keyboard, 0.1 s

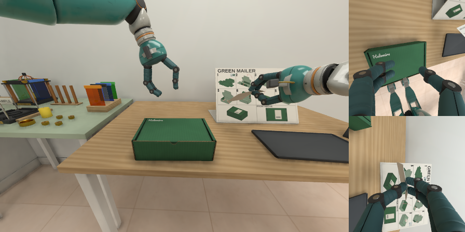R 280 81 401, -17 32 93, -6 -95 31, 0, tips 0 -7 144, 12 5 147, -12 7 145. L -28 75 410, 37 93 -5, 91 -37 -17, 50, tips 0 34 145, 12 -33 147, -12 -33 146. Base. Head 0 24. Camera 1061, 0 40 92, 100 0 0

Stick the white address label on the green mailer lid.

R> a11 f1 s3 L> a1 f1 i1 e2 x2 thumb 0 -3 0 index 0 2 0 middle 0 2 0
